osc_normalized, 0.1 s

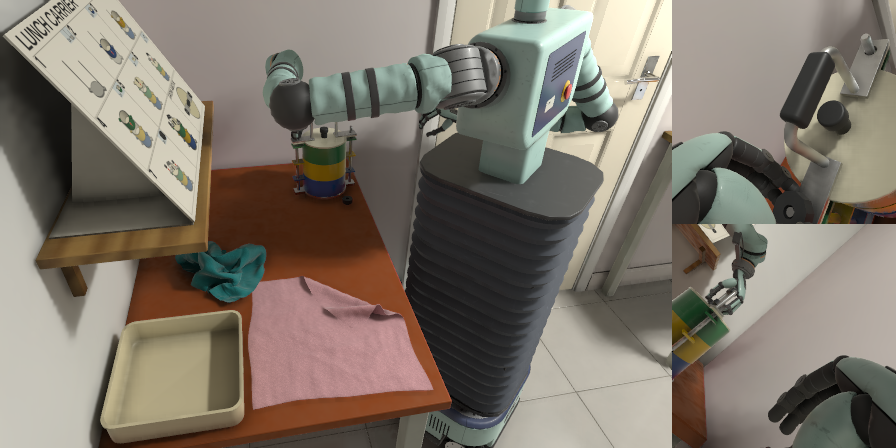R 302 -173 120, 59 41 -70, 58 39 72, 22, tips 13 22 105, 18 56 106, 4 56 105. L 488 208 188, -12 18 -98, -55 81 22, 22, tips 14 -22 104, 19 -56 105, 4 -57 105. Base. Camera -336 1055 753, 51 -63 -59, -77 -63 1

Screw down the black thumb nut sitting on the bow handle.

[0.000, 0.000, 0.000, 0.000, 0.000, 0.000, 0.47, 0.000, 0.000, 0.000, 0.000, 0.000, 0.000, 0.000, 0.000, 0.000, -0.004, 0.000, 0.001, 0.008, 0.004, 0.006, 0.82, -0.008, 0.019, 0.005, -0.001, -0.012, 0.002, -0.001, -0.007, 0.004, 0.000, 0.000, 0.000]
